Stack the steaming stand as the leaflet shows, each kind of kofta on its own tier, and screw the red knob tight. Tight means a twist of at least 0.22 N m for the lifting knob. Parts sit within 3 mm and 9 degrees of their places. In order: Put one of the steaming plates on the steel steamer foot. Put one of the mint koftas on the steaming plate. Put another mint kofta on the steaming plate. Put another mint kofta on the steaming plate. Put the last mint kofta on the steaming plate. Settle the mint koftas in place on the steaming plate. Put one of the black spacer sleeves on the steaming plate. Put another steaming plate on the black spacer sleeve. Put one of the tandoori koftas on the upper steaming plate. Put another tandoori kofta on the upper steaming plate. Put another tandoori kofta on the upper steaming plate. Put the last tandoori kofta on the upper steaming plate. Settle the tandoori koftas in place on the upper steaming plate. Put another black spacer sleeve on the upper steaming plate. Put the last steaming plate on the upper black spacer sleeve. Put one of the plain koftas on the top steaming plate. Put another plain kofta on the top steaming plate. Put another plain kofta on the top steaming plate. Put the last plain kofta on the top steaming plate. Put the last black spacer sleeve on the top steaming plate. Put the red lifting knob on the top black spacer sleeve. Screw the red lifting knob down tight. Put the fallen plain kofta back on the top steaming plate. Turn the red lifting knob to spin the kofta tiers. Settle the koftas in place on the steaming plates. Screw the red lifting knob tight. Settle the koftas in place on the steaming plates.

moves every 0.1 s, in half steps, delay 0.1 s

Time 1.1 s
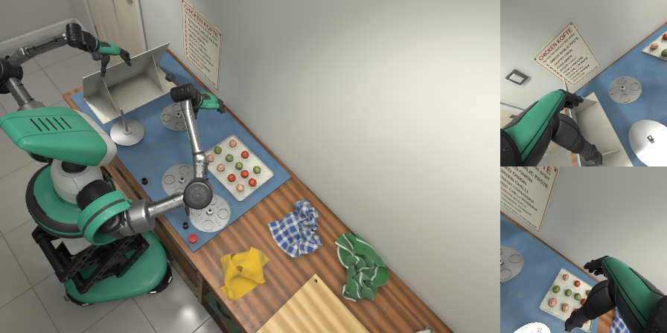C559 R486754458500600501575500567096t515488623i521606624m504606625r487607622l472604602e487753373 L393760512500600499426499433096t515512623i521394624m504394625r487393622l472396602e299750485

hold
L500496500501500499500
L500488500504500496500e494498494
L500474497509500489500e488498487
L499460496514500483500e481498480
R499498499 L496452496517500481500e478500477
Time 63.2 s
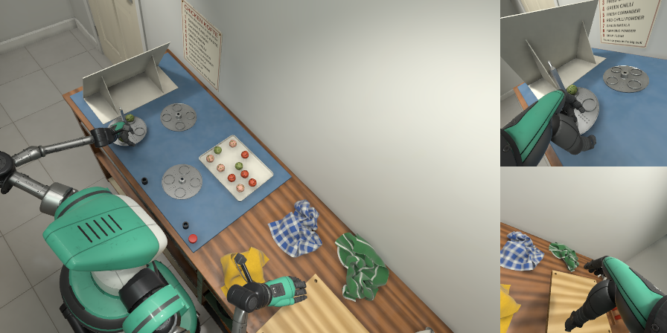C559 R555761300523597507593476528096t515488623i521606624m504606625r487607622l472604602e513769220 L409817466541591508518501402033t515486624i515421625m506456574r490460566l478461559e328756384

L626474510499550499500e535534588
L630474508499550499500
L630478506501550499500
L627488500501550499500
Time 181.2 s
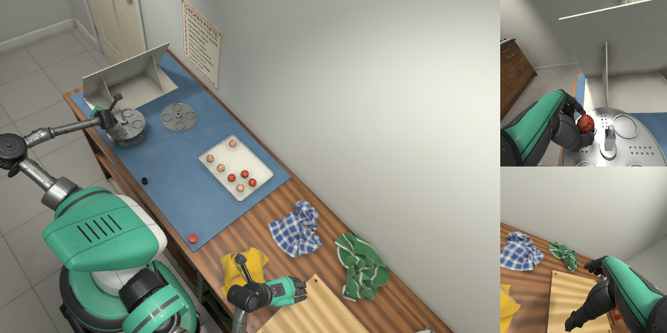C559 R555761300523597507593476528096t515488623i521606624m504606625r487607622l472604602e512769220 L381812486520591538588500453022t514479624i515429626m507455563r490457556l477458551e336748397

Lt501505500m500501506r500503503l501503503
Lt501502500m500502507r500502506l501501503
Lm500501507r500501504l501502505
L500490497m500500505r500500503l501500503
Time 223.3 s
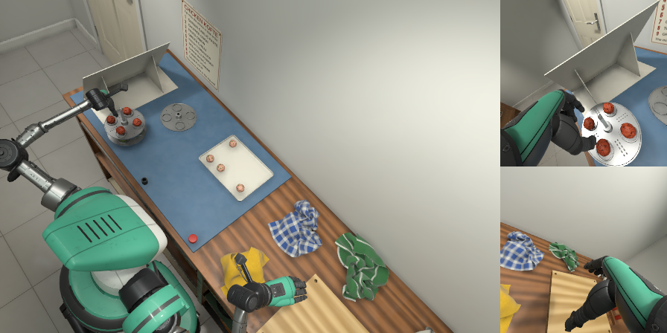C559 R555761300523597507593476528096t515488623i521606624m504606625r487607622l472604602e512769220 L389787480518598512559499419034t515487624i515419625m506456574r490460566l479461559e333751395

L483542505512452489500
L484544510513452490500
L486542511513452490500
L488538514511456492500
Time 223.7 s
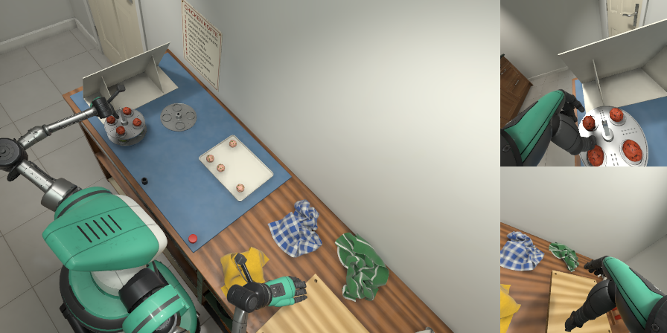C559 R555761300523597507593476528096t515488623i521606624m504606625r487607622l472604602e512769220 L386796482519594527582500443034t515487624i515419625m506456574r490460566l479461559e334751396

L488530514510464496500
L491522511507474499500
L494512508504484499500
hold
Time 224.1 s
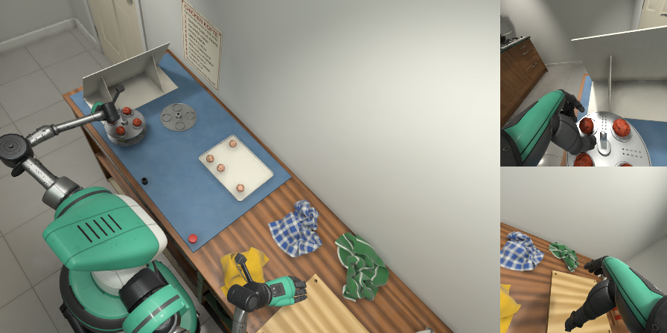C559 R555761301523597507593476528096t515488623i521606624m504606625r487607622l472604602e512769220 L383802485514591539594500465034t515487624i515419625m506456574r490460566l479461559e337753401

hold
hold
hold
hold
L494518500t500498500i500502500
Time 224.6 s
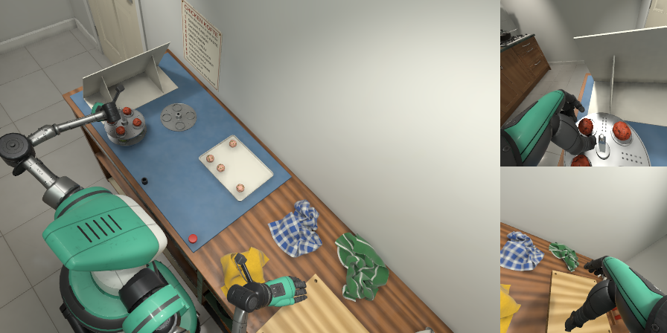C559 R555761300523597507593476528096t515488623i521606624m504606625r487607622l472604602e512769220 L383803485514591540595500468034t515487624i515419625m506456574r490460566l479461559e337753401

L489534497t500495500i500504500m500500499r500500499l500500499
L489544497t500497500i500502500m501500500r500500501l500500501
L493538498t500497500i500502500r499500500l501500500
L497524500t500497500i501503500m500500498r500500498l500500499
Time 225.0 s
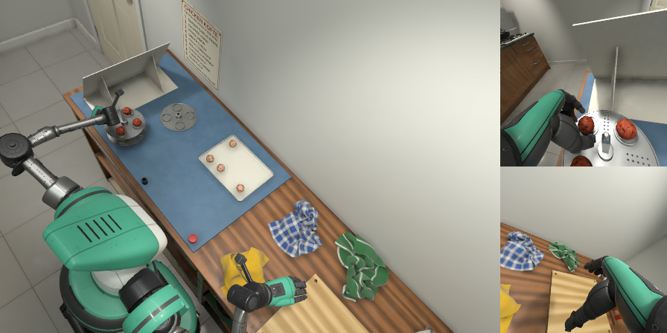C559 R555761300523597507593476528096t515488623i521606624m504606625r487607622l472604602e512769220 L381809485514591540595500468029t515483624i515422625m506456574r490460566l479461559e337753401

Lt499499500i500502500m499500500r500500499l500500499
Lt500501500i500500501m500500501r500500501l500500501
Lt500498500i500501500
Lt500496500i500505500m500500501r500500501
hold
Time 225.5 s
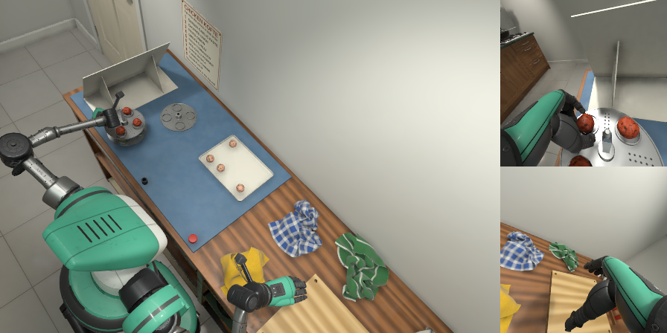C559 R555761300523597507593476528096t515488623i521606624m504606625r487607622l472604602e512769220 L381811485514591540595500468026t515481624i515424625m506456574r490460566l479461560e337753401

L500500500t500496500i500504500
Lt500496500i500504500
Lt500499500i500501500
Lt500498499i500503499m500500498r500500498l500500498
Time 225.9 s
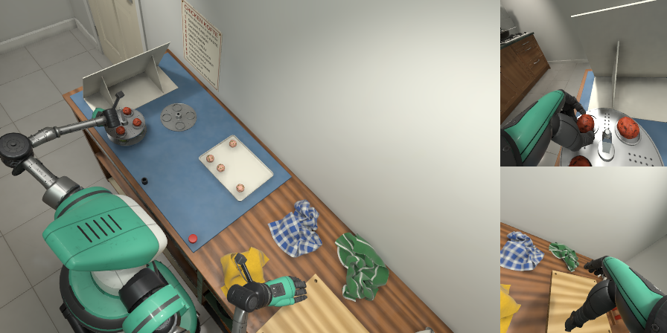C559 R555761300523597507593476528096t515488623i521606624m504606625r487607622l472604602e512769220 L381811485514591540595500468021t515478625i515428626m506457574r490460566l479461560e337753401

Lt500496499i500505499m500500497r500500497
Lm500500497l500500497
Lm500500497r500499498
Lr500499498l501499498
hold
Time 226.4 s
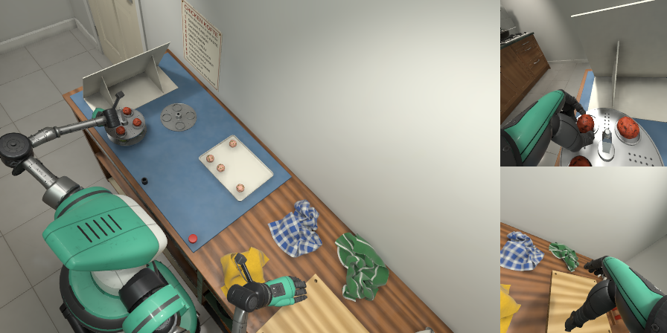C559 R555761300523597507593476528096t515488623i521606624m504606625r487607622l472604602e512769220 L381811485514591540595500468020t515478624i515429625m506456570r490460563l478461557e337753401

hold
L500498500
L500496500
L500494500
hold
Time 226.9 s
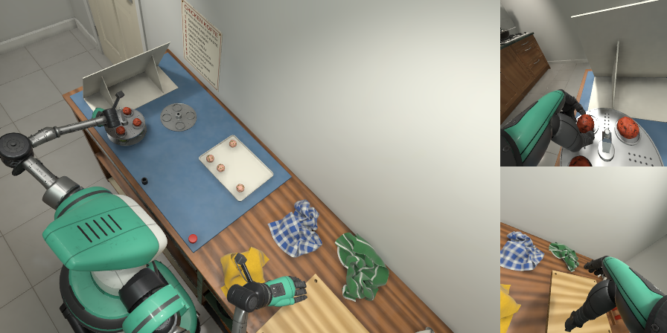C559 R555761300523597507593476528096t515488623i521606624m504606625r487607622l472604602e512769220 L381811485514591540595500468020t515478624i515429625m506457570r490459562l479460556e337753401

L500496503
L498498504
L500500506
L498502504
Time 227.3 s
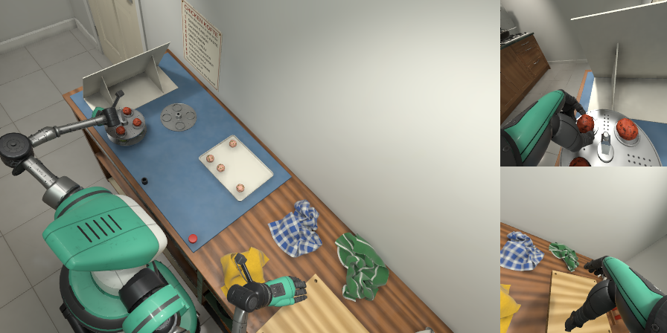C559 R555761300523597507593476528096t515488623i521606624m504606625r487607622l472604602e512769220 L381810486514591540595500468020t515478624i515429625m506457570r490459562l479460556e337753401

L500502503
L500502500
L501502499
L500502500
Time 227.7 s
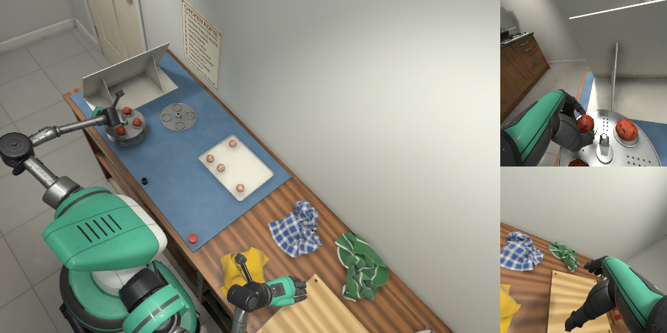C559 R555761300523597507593476528096t515488623i521606624m504606625r487607622l472604602e512769220 L381811486514591540595500468020t515478624i515429625m506457570r490459562l479460556e337753402

L500502500
hold
hold
Lt499498500i500502500
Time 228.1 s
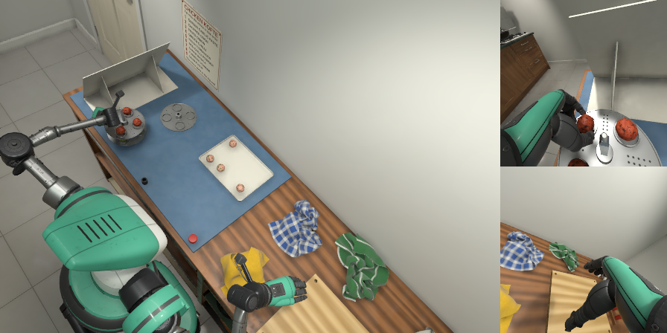C559 R555761300523597507593476528096t515488623i521606624m504606625r487607622l472604602e512769220 L381811486514591540595500468020t515478624i515429625m506457570r490459562l479460556e337753402

Lt500501500i500501500
Li500499500
Lt500502500i500498500
Lt500502500i500497500
